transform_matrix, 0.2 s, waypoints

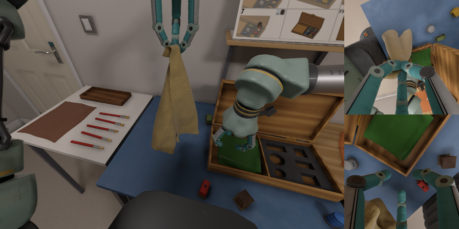R 436 -84 171, 17 0 -99, -99 1 -17, 46, tips 0 -31 146, 27 15 147, -27 15 147. L 434 103 445, 2 1 -100, 98 18 2, 0, tips 0 6 148, 6 -3 148, -10 -4 147. Base. Head 15 40. Camera 108 21 527, 74 20 -64, 26 -97 0
right matrix: -0.006 -0.985 0.172 0.436 -1.000 0.006 -0.001 -0.084 0.000 -0.172 -0.985 0.171; gripper: 0.046; thumb: 0.000 -0.031 0.146; index: 0.027 0.015 0.147; middle: -0.027 0.015 0.147
left matrix: -0.176 0.984 0.019 0.434 0.984 0.176 0.007 0.103 0.004 0.020 -1.000 0.445; gripper: 0.000; thumb: 0.000 0.006 0.148; index: 0.006 -0.003 0.148; middle: -0.010 -0.004 0.147
base: 0.000 0.000 0.000
head: 0.261 0.697

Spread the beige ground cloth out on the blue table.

right matrix: -0.006 -0.985 0.172 0.436 -1.000 0.006 -0.002 -0.083 0.001 -0.172 -0.985 0.171; index: 0.027 0.016 0.147; middle: -0.027 0.016 0.147
left matrix: -0.167 0.986 0.001 0.421 0.986 0.167 0.003 0.109 0.003 0.002 -1.000 0.444; gripper: 0.017; thumb: 0.000 -0.014 0.136; index: -0.017 0.010 0.131; middle: 0.014 0.009 0.131
